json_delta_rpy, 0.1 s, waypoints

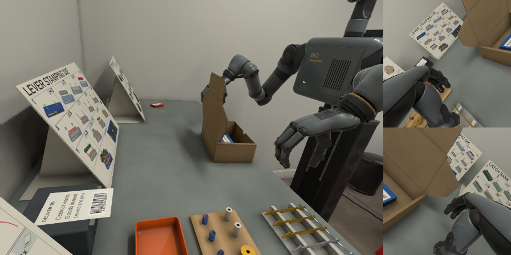R 460 -248 125, 1 0 -100, 100 -2 1, 64, tips 16 6 124, 27 87 125, 6 87 125, -16 87 121. L 507 293 156, 1 0 -100, -91 42 -1, 57, tips 17 -10 124, 27 -83 125, 6 -83 125, -16 -84 121. Base. Camera 898 575 369, -35 -86 -38, -94 33 11

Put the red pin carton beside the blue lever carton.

{"right": {"position": {"x": -5.0, "y": -67.2, "z": 6.4}, "rotation": {"roll": -0.1, "pitch": 0.1, "yaw": 3.5}, "thumb": {"thumb_x": 0.1, "thumb_y": 0.1, "thumb_z": 0.0}, "index": {"index_x": 0.2, "index_y": -0.2, "index_z": -0.1}, "middle": {"middle_x": 0.0, "middle_y": -0.2, "middle_z": 0.0}, "ring": {"ring_x": -0.3, "ring_y": -0.2, "ring_z": 0.0}}, "left": {"position": {"x": 0.4, "y": 0.2, "z": -0.8}, "rotation": {"roll": 0.1, "pitch": 0.0, "yaw": -0.5}, "thumb": {"thumb_x": -0.3, "thumb_y": -1.0, "thumb_z": -0.8}, "index": {"index_x": 0.5, "index_y": -0.3, "index_z": 0.0}, "middle": {"middle_x": 0.0, "middle_y": -0.2, "middle_z": 0.0}, "ring": {"ring_x": -0.1, "ring_y": -0.1, "ring_z": 0.0}}, "base": {"forward": 0.1, "left": 0.0, "turn_left": 0.1}}
